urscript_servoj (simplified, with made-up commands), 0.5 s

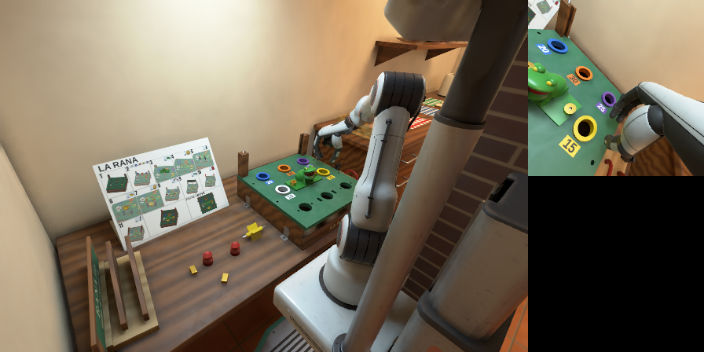R joints 54 15 101 26 59 -105, 492 -398 164, 2 -9 -100, 98 17 0, 40, tips 21 36 177, 34 97 178, 9 97 178, -14 57 94, -31 55 85. Torso joints 386. Base. Camera -142 527 705, 64 -56 -52, -63 -77 5
servoj([0.9484, 0.2548, 1.7626, 0.4512, 1.0248, -1.8345])
rq_move(181)
set_thumb([0.021, 0.036, 0.177])
set_index([0.034, 0.097, 0.178])
set_middle([0.009, 0.097, 0.178])
set_ring([-0.014, 0.057, 0.094])
set_little([-0.031, 0.055, 0.085])
set_torso([0.386])
set_base([0.000, 0.000, 0.0000])

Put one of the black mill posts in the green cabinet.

servoj([0.9500, 0.4116, 1.6693, 0.5456, 0.7371, -1.7165])
rq_move(180)
set_little([-0.030, 0.056, 0.084])
set_base([0.000, 0.000, 0.0001])
